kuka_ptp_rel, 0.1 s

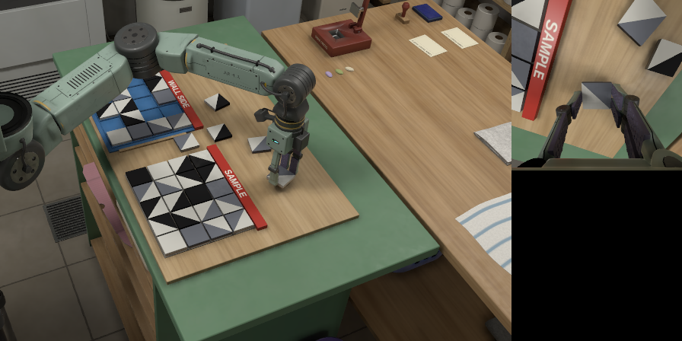R joints -28 102 86 83 -102 -95 9, 783 -142 50, 0 0 -100, 91 42 0, 47. Torso joints 618. Base. Camera 192 -1008 1081, 37 61 -70, 89 -45 8

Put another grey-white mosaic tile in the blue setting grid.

PTP_REL {A1 -2.00, A2 0.66, A3 -0.29, A4 1.59, A5 -0.74, A6 -0.02, A7 1.33}
GRIP(41.7)
